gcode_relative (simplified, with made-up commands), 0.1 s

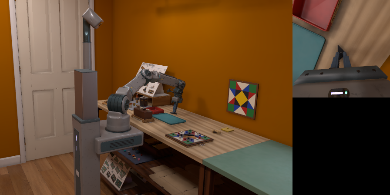R 691 238 27, -8 13 -99, 86 51 -1, 11. Base. Camera -696 -1499 604, 53 82 -21, 85 -53 2

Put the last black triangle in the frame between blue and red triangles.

G91 G1 X0.0 Y-0.5 Z6.0 A0.0 B0.0 C0.0 S0.2
